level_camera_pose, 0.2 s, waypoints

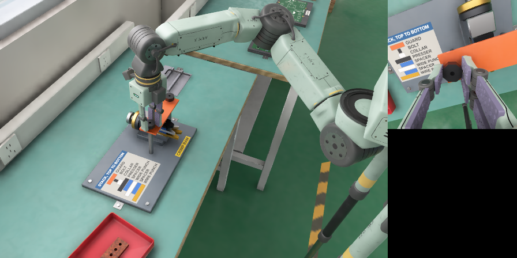R -82 660 673, 0 100 0, 64 0 77, 27. Base. Camera 806, 4 71 70, 100 -6 0
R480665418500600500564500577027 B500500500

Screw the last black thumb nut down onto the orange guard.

R480665418500600500595500533019
